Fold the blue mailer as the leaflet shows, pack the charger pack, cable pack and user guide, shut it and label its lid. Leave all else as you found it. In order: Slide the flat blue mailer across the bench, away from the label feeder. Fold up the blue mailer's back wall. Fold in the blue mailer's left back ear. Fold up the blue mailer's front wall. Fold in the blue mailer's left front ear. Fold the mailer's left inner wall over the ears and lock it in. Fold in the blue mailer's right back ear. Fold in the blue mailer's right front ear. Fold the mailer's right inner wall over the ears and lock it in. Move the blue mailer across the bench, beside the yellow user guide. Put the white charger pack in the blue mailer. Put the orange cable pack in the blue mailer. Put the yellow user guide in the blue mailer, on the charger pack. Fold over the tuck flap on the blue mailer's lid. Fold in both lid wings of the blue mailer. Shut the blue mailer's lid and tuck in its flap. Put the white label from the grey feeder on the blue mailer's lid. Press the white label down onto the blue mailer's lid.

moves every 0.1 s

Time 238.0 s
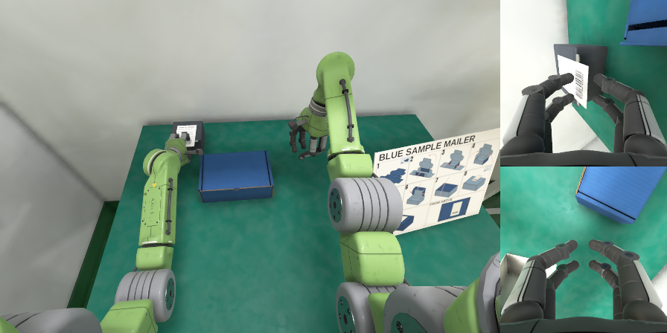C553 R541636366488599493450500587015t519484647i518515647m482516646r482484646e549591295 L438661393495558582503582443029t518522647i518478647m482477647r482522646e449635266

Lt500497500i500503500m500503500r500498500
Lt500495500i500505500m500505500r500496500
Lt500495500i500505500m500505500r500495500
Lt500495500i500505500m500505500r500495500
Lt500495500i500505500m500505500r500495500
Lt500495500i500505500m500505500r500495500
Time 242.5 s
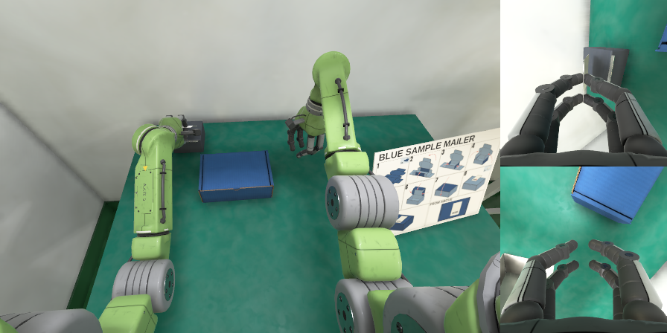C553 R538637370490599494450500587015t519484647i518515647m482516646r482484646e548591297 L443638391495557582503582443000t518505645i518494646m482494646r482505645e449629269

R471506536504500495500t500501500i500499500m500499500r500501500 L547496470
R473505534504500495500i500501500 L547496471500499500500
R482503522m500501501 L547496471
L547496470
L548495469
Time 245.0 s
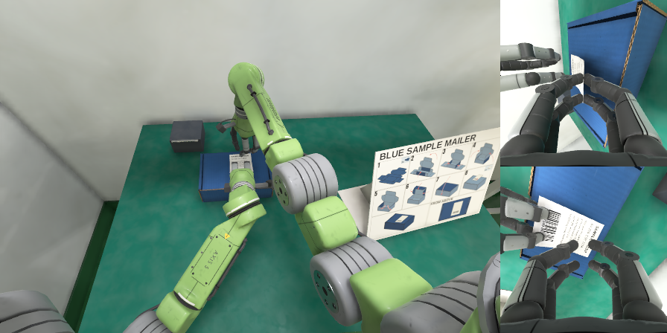C553 R495647377496600497450500587014t519485647i518515647m482515647r482485646e526592307 L493651356493557582505582443000t518505646i518494646m482494646r482505645e455635244

R490531491 L501509497
R497518496 L501503498
R501510498
R501508498
R501511498
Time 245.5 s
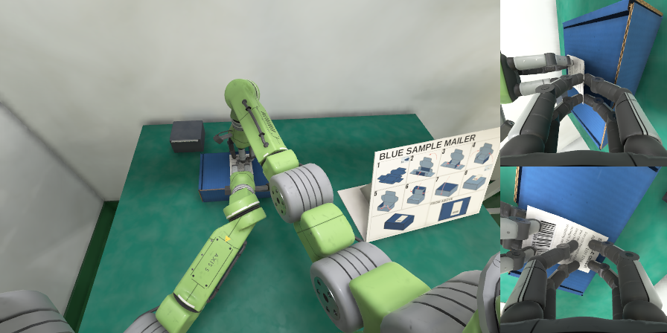C553 R492656376495600499450499587014t519485646i518515647m482514646r482485646e525597306 L493654356493557582505582443000t518505646i518494646m482494646r482505645e454635243

R502514497m500502501
R502514497r500500501
Rm500503502
hold
Rt500499501r500500502
Rm500503503 Lt500494498i500513493m500512495r500491496
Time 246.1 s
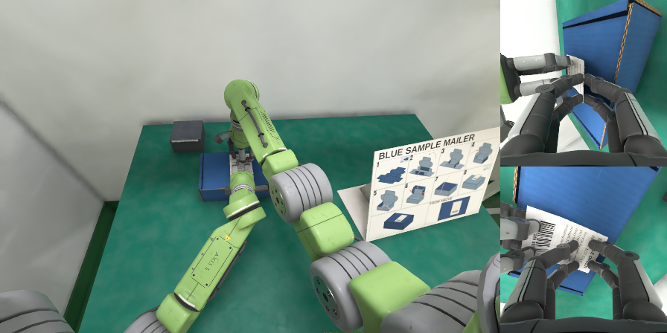C553 R492656377496600499450499587014t519486646i518515647m482514645r482485646e524598307 L493654357493557582505582443000t518505646i518494646m482494646r482505645e454635244

Rm500504503 L500498499t500498499i500505498m500504499r500497499
Rr500500502 L500497499t500501500i500499500m500499500r500501500
Rt500498501 L500496499i500498500r500501500
Rm500505503 L500496499t500501499i500497500m500498499r500502499
Rt499498501 L500496498t500502499i500497500m500497500r500502499
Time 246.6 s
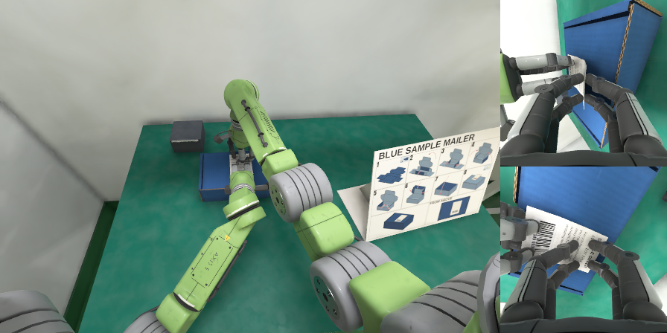C553 R492656377496600499450499587013t519486646i518515647m482513646r482485646e524598307 L493653357493557582505582443000t518508647i518492646m482493646r482508646e454635244

Rm500506503 L501496498t500505499i500494500m500494500r500505499
R502515497 L501496496t500510499i500490500m500490500r500511499
Rr500500502 L501496493t500510499m500491500r500511499
Rt500497501m500507503 L501497490t500508499r500509499
Rr500500502 L501497487m500497501r500506499
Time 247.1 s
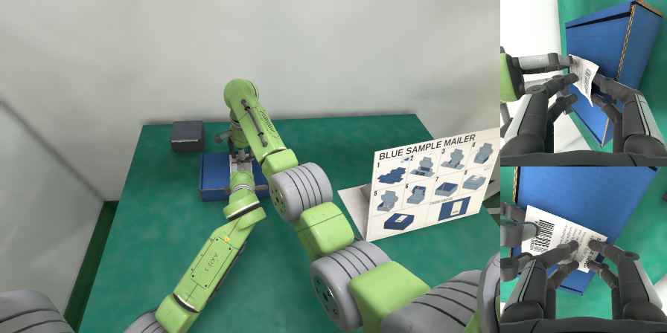C553 R492656376496600499450499587014t518485647i518515647m482512646r482484646e524597306 L493652356493557582506582444023t518521647i518482646m482482646r482520647e454635243

Rm500509504 L501496483
Rr500501502 L501496480t500497499i500504499m500503499r500496499
Rt500501500m500510504 L501496481t500492498i500509497m500509497r500489497
L501497485t500488497i500515495m500515495r500483495
Rr500497502 L501499493t500489497i500514495m500514495r500484495
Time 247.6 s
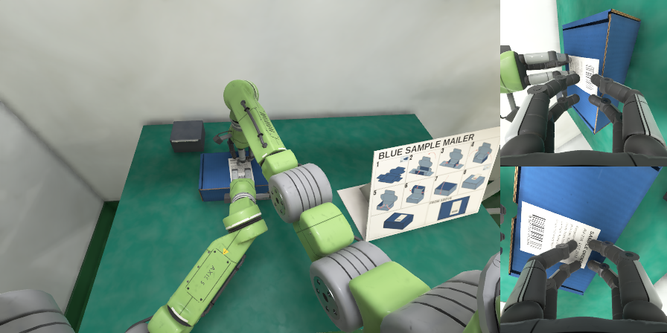C553 R492656377497600500450499587016t518484647i518515647m482514646r482488646e524598307 L494651349493557582505582444015t518518645i518487645m482486645r482516645e451635240

Rm500510504r500496503 Lt500504502i500492503m500492503r500506503
R502514498497500501500t500501500r500495503 L500501501t500507503r500511504
Lm500488504
Rm500511504r500494503
Rr500493503 Li500498500
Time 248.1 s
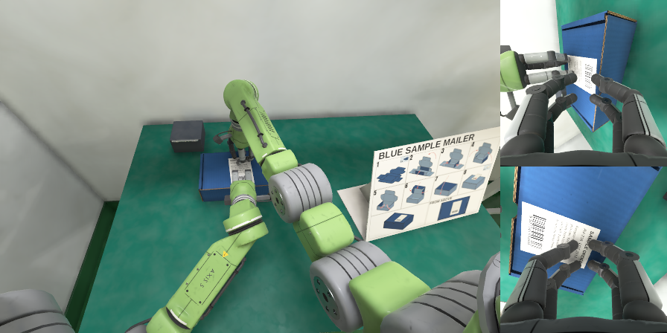C553 R492656377497600500450499587014t518485647i518515647m482514646r482488646e524598307 L494651347493557582505582443021t518519647i518481647m482482647r482519646e451635239

hold
Rm500512504r500492503 L500501502
L501502503
Rr500491503
R502514498m500513504
Rr500490503
Rm500514504
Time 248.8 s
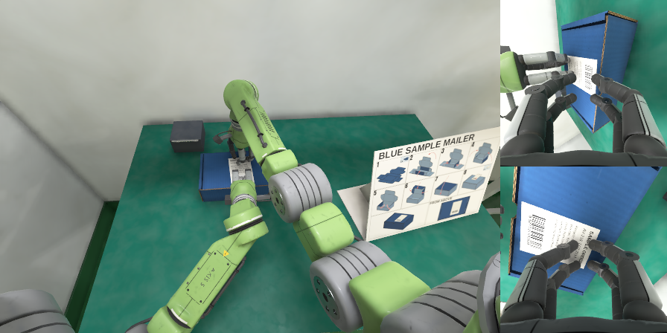C553 R492656377497600500450499587014t518485647i518515647m482513646r482487646e524598307 L494651348493557582505582443021t518519647i518481647m482481647r482519646e451635240

L492499499
Rm500515505r500490504 L473494495499500500500
Rr500489504 L459492495496502497500
Rm500516505 L459493504489505491500
L468495515484508486500
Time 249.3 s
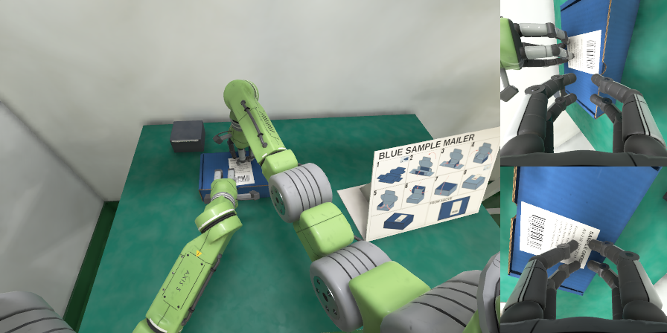C553 R492656377497600500450499587014t518485647i518515646m482513646r482487645e524598307 L481649347499563578508578437021t518519647i518481646m482481647r482519646e448633234

Rr500488505 L478495522482510484500
Rm500517505 L483497524482511484500
Rt500500499r500487505 L484497525481511483500
R502514498m500518505 L484498525481511483500
Rr500486505 L484498525481511483500
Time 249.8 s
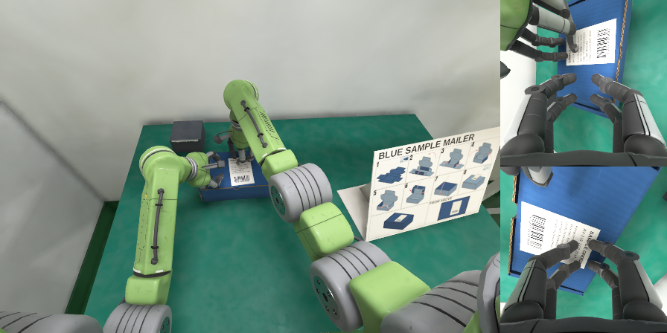C553 R492656377496600500450499587014t518485646i518515646m482513646r482487646e524598307 L471648357532579551513550414021t518519647i518481646m482481647r482519646e451626254

Rr500485505 L485502524482510484500
Rm500519505 L487511521484509485500
L490518516487507488500
Rr500484505 L495515508
R502514498m500520506 L499509502
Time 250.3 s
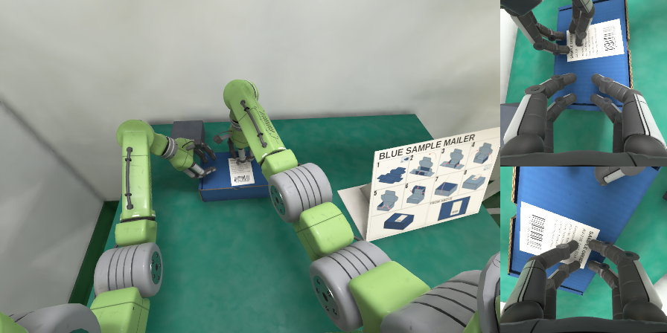C553 R492656377497600499450499587014t518485646i518515646m482514646r482486646e524597306 L466652365556579526508526404021t518519647i518481646m482481647r482519646e445618275

R503513499r500484506 L502507499
R503512501 L502505500500500500500
R503512503m500521505
R504512505m500519505 L501504501
R504513505
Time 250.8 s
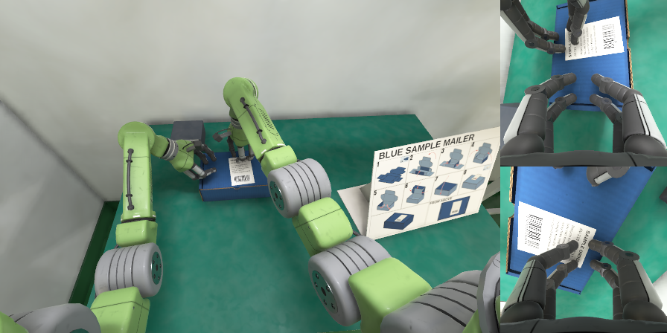C553 R492656379496600499450499587014t518485646i518515646m482519648r482481648e524596309 L466653365556579526508526404021t518519647i518481646m482481647r482518646e445619275

R505513504r500489503 Lr500502502
Rm500513503r500492502
Rm500512502r500495501 Lr500503502
R504514500m500510502r500497501
Rm500509502r500499501
Rm500508502r500501501 Lr500504502
